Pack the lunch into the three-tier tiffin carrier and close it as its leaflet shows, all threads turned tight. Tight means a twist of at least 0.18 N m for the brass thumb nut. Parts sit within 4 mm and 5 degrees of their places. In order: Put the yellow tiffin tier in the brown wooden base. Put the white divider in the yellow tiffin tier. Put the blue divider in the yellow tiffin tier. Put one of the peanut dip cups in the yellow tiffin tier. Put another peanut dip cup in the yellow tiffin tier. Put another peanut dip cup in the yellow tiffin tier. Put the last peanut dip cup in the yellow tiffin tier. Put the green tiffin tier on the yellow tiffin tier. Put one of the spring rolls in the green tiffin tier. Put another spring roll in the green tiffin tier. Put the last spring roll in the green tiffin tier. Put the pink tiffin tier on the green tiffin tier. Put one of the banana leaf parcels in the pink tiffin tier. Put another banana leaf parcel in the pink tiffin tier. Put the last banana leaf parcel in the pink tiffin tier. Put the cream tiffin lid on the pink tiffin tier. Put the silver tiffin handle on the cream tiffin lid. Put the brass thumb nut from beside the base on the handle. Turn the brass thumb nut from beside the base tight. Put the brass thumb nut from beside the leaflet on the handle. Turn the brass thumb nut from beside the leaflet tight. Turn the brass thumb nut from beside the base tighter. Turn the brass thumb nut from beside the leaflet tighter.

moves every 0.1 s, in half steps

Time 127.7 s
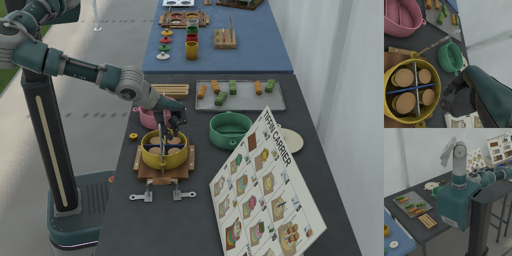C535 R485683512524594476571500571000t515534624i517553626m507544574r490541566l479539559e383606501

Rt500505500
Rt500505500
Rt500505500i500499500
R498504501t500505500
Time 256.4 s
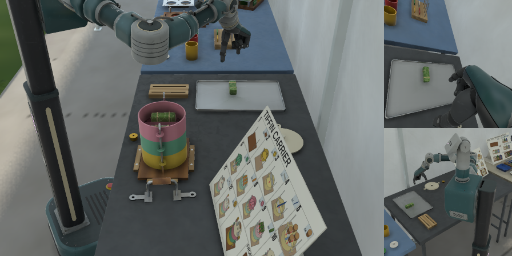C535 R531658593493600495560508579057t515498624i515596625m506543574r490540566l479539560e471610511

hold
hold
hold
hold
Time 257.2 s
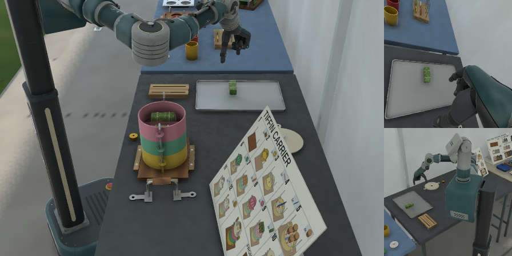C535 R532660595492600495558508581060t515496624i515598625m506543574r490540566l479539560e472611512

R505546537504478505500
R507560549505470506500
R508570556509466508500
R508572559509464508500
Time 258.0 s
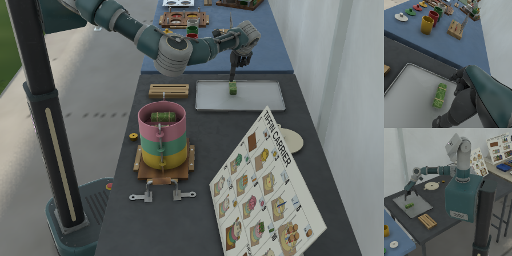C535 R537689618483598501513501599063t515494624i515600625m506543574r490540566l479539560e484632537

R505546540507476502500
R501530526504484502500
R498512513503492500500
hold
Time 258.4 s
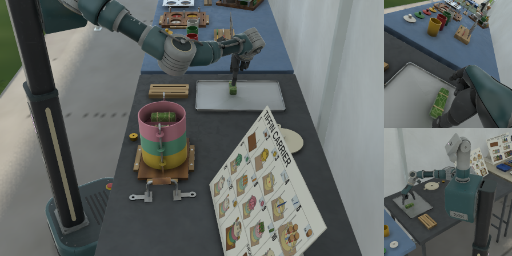C535 R538694623482598503502498600063t515494624i515600625m506543574r490540566l479539560e486637547

hold
hold
hold
R500514500
R504528499499502498500
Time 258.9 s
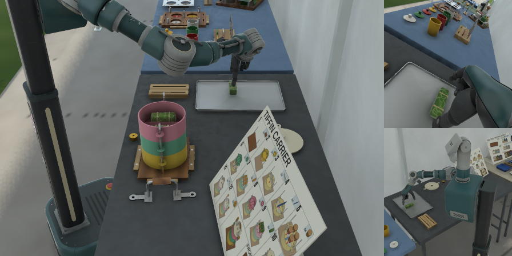C535 R538696623482598503502498600063t515494624i515600625m506543574r490540566l479539560e486637547

R503536500
R500538500
R497536500
R497530500
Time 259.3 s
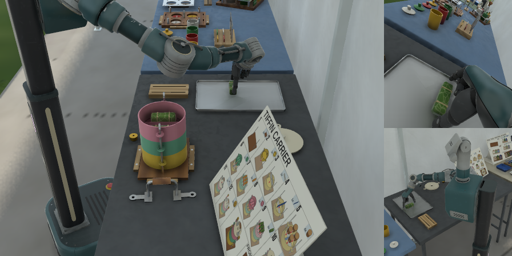C535 R539704622482598502503498600063t515494624i515600625m506543574r490540566l479539560e485641550

R496516501
Re504496502
hold
hold
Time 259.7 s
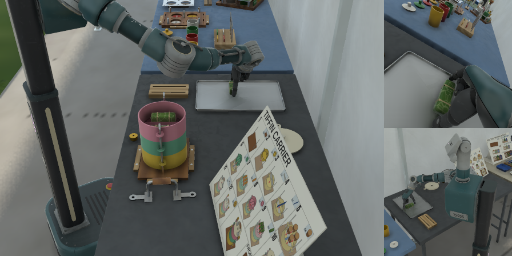C535 R539706622482598502503498600063t515494624i515600625m506543574r490540566l479539560e486641550

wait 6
Rt500506500i500494500
hold
Rt500506500i500495500
Rt500506500i500495500
Rt500506500i500494500
Rt500506500
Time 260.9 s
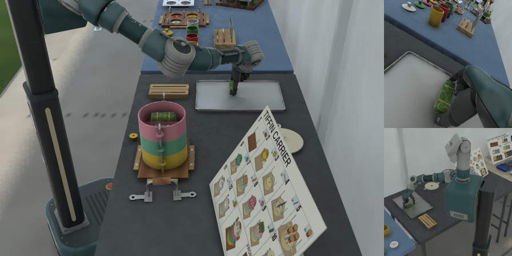C535 R539706623482598502503498600049t515503624i515591625m506543574r490540566l479539560e485641550

Rt500502500i500498500
Rt500507501i500494501m500500499r500500499l500500499
Rt500511501i501490501m500500497r500500497l500500497
hold
Ri501490500m500500497r500500497
Rm500500497r500500497l501501498
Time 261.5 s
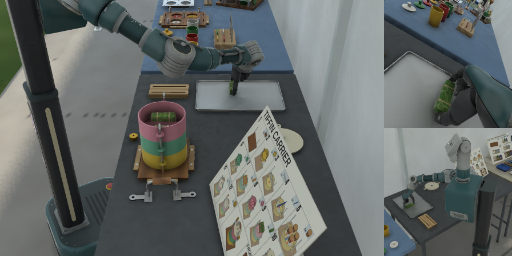C535 R539706623482598502503498600047t515504625i515590625m506543570r490540563l479539557e486641550

R497492500m500500497l501501498
R497478500m500500497r500500497l501501498
R497466500t501510500m500500497r500500497l500500498
R496460498499504498500
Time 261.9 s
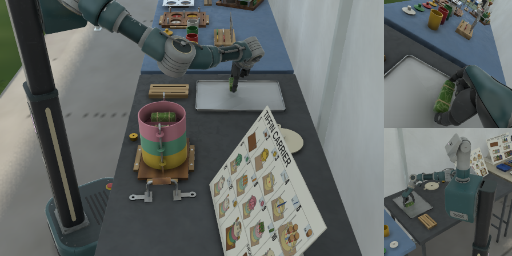C535 R539701622482598502504499600047t515504625i515589625m506544567r490540560l479540554e486639549

R492454491499510498500m500500497r500501497l500500498
R486450483500518497500
R482446473499528496500
R478440468499534496500m500501498r500501499l500501498
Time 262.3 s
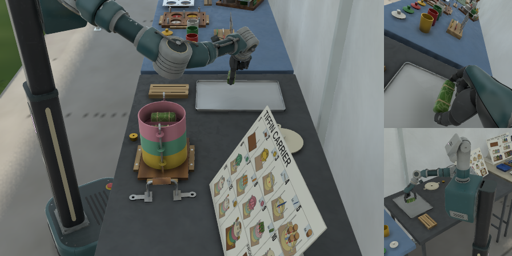C535 R536691618485599504520499598047t515504625i515590625m506544564r490541557l479541552e483635538

R477434467499536498500
R476434468499536498500
R477436470500536497500r499501499
R477436467500536497500
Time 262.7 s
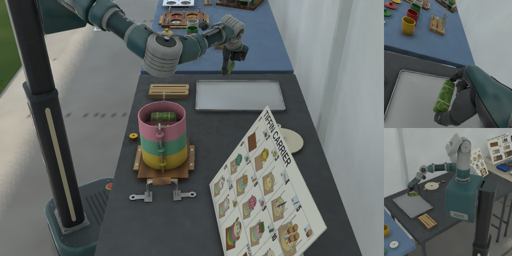C535 R531677611488599507545499589048t515504625i515590625m506545563r490542556l478541551e477625523

R477434467499538498500
R477434467500538500500
R477434467502536499500
R477434467502536499500
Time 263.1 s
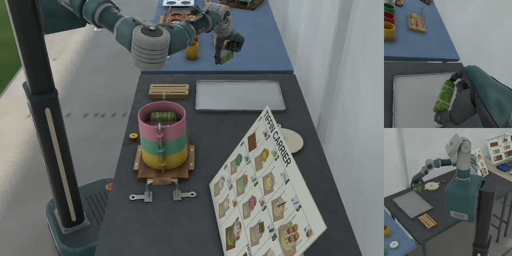C535 R527663603491599511567498574048t515504625i515590625m506545563r490542556l478542551e471615512

R477436470500536500500
R478438471500534500500
R481450474500528500500
R486464480501520502500
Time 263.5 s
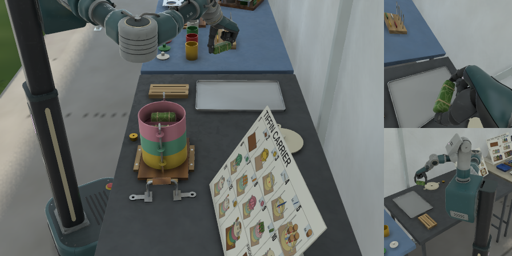C535 R523652597494599513582498557048t515504625i515590625m506545563r490542556l478542551e465606506

R491478489501512502500
hold
hold
hold
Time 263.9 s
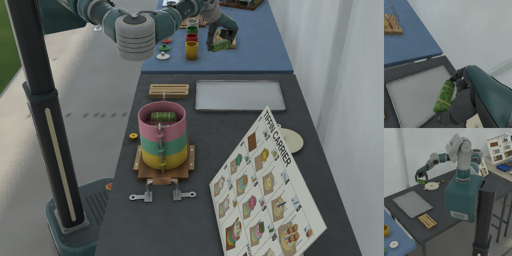C535 R522650596494599513584498554048t515504625i515590625m506545563r490542556l478542551e463604505

B497498497
B487494489
B474488477
B461482466
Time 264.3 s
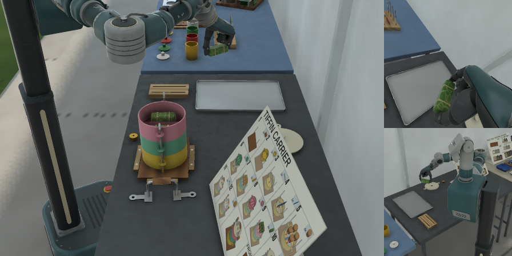C535 R518650584494599513587498550048t515504625i515590625m506545563r490542556l478542551e456604497

B452478458
B446475454
B445475452
B449477455
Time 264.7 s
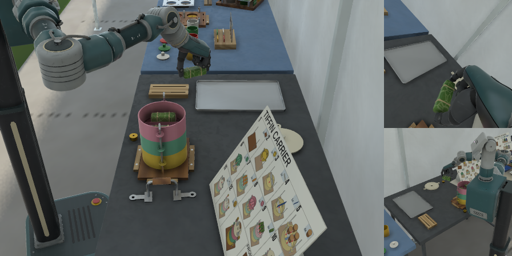C535 R497650544496599514593498538048t515504625i515590625m506545563r490542556l478542551e427604469

B456480461
B466484470
B478490480
B491496492
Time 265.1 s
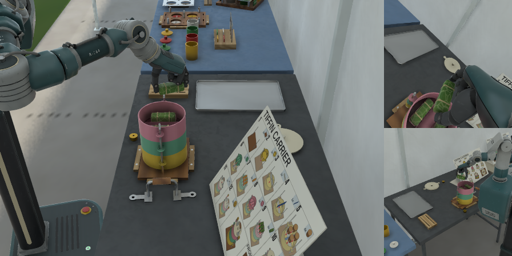C535 R482650524498599515595498530048t515504625i515590625m506545563r490542556l478542551e404604452

hold
hold
hold
hold
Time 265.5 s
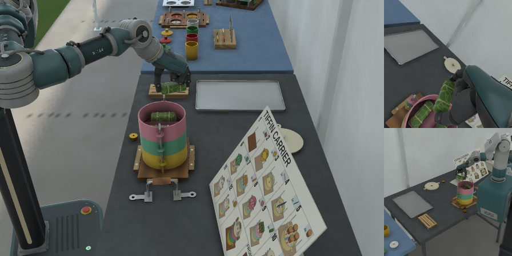C535 R485650526497599515595498530048t515504625i515590625m506545563r490542556l478542551e404604452

hold
hold
hold
hold
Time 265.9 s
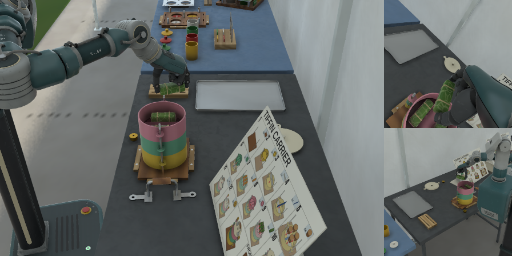C535 R484650525497599515595498530048t515504625i515590625m506545563r490542556l478542551e403604452

hold
R492506496500506500500
R487516490502512499500
R480528486503520500500
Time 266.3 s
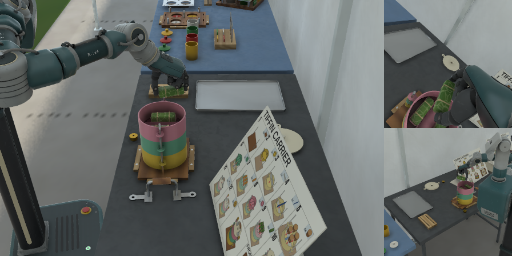C535 R482653523498599516597498524048t515504625i515590625m506545563r490542556l478542551e402603451

R476536481503526500500
R473538481503528500500
R473536481503526500500
R479528484503520500500
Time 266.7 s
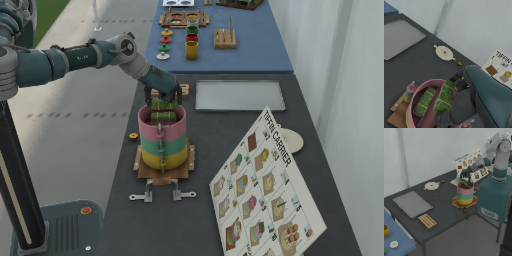C535 R477661519501598518600498505048t515504625i515590625m506545563r490542556l478542551e397599450

R484520490503514500500
R492510496500508500500
hold
hold
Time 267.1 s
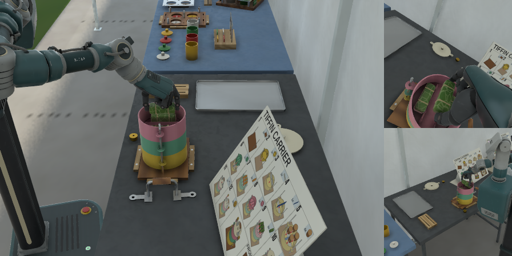C535 R476663518501598519600499500048t515504625i515590625m506545563r490542556l478542551e396598449

hold
Rt502509500i500490501r500501500
hold
R496504501
R496518501
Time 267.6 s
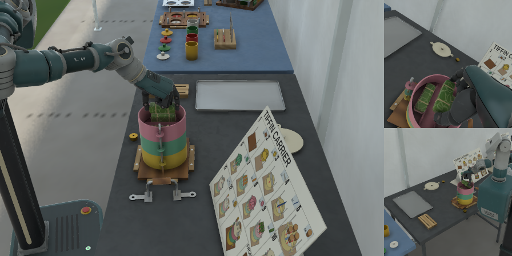C535 R476663518501598519600499500048t517504625i515589626m506545563r490543556l478542551e396598449

R496532501501500502500
R496540501
R496542501t499510500
R497538503
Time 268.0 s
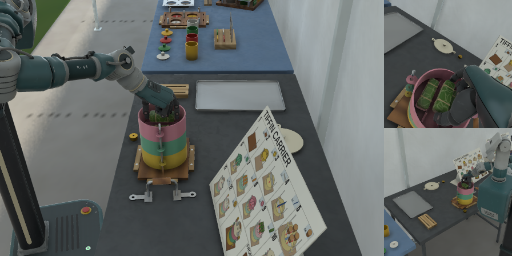C535 R476671518500598519600500500048t517504625i515589626m506545563r490543556l478542551e397600450

R497530503
R497522503
R496514501
hold
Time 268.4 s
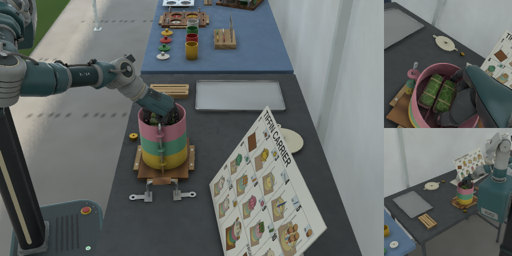C535 R476677518500598520600500500048t516504625i515590626m506545563r490543556l478542551e399602450

R498500501
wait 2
R497498503
Rt500507500i501493500
Rt500502500i500498500
Rt500499500i500501500
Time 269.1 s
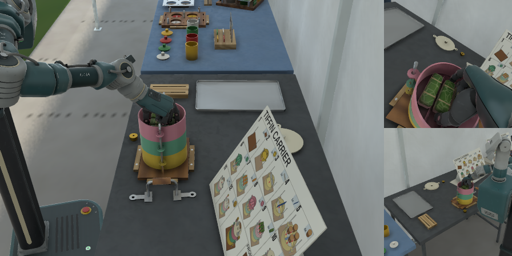C535 R476677518500598520600500500048t516504624i515590626m506545563r490543556l478542551e399602450

Rt500499500i500501500
Rt500498500i500502500
Rt500498500i500502500
Rt500494500i500506500m500500502r500499501l500499501
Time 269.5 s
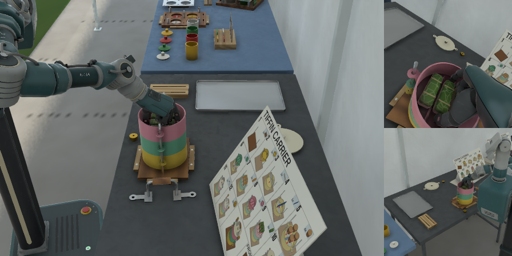C535 R476677518500598520600500500052t516502624i515592626m506545563r490543556l478542551e399602450

Rt500494500m500499506r500499504
Ri500503500l500499504
Rm500500506r500499507
R498496501m500500506l501499506
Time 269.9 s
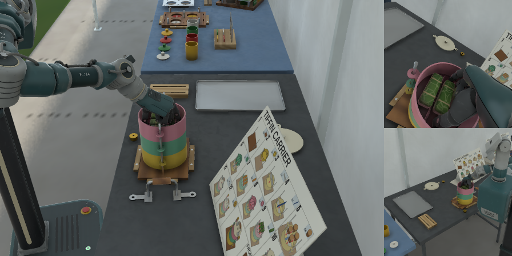C535 R476677518500598520600500500060t515496624i515597626m506544569r490541561l478540554e399602450

R498484501r500499505
R497470503r500500502l500500503
R497458503r500500502l500500502
R498448501m500500501
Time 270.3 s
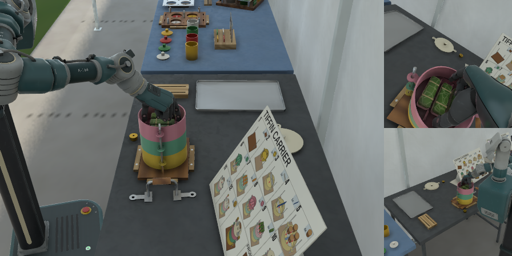C535 R476671518501598519600499500060t515496624i515597626m506544573r490541565l478540558e397600450

R498444501
R498444501
R497454503
R497466503
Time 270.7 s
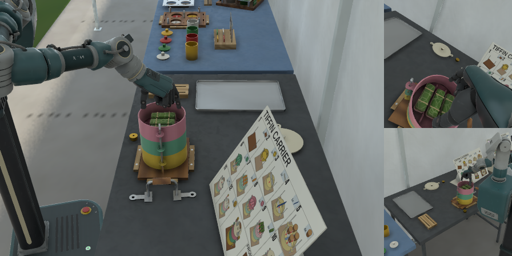C535 R476660518501598519600499500060t515496624i515597626m506543574r490541566l478539559e395597449

R498482501
hold
Ri500501500
R497498503
hold
Rt500499500i501501500m500500504
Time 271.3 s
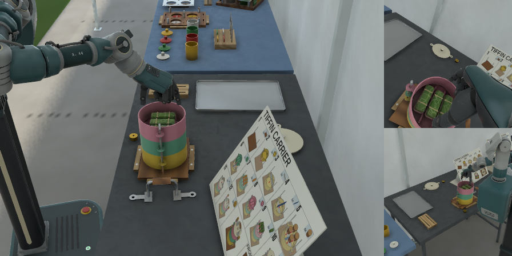C535 R476658518501598519600499500060t515496624i515598626m506543574r490541566l478539559e395596449

Rt500497500i504503500m499505523
Rt500494499i507506499m499528544
Rt500494499i507506499m499552545
Rt500495499i505504499m500553528
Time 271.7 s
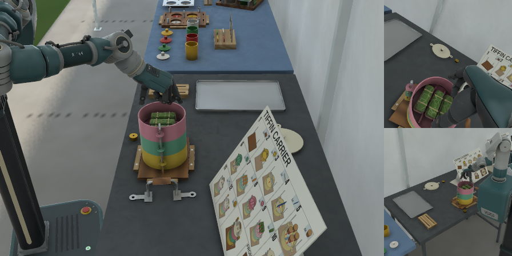C535 R476658518501598519600499500079t515490624i521603625m504566617r490541566l478539559e395596449

Rm502539508
Rm501519500
hold
hold
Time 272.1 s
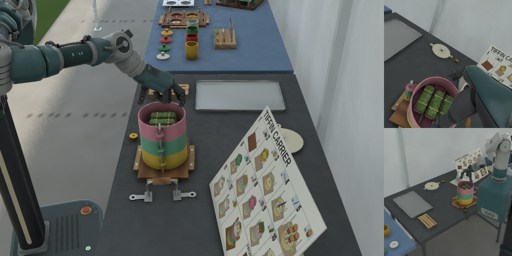C535 R476658518501598519600499500096t515488623i523606624m506606625r490541566l478539559e395596449

B501499500
B506495500
B516486500
B528476500
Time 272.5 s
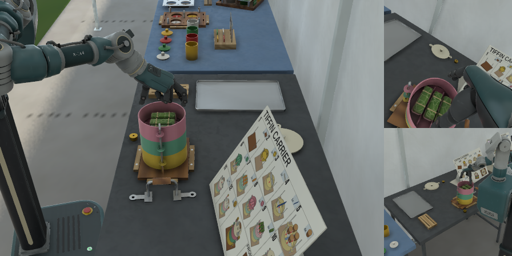C535 R478657517501598519600499500096t515488623i523606624m506607625r490541566l478539559e398596447

B538467501
B543463501
B544462501
B541465501
